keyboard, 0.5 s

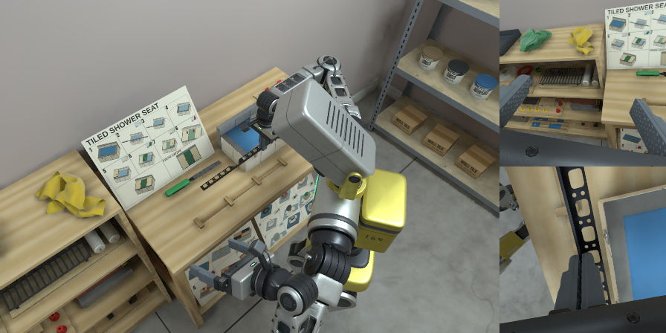R 52 1036 860, -5 100 -5, -67 0 74, 2. L -72 766 322, -78 37 50, 62 41 67, 110. Base. Camera 1196, 0 80 60, 100 0 0

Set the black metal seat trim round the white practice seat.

R> d21 f33 w60 x1
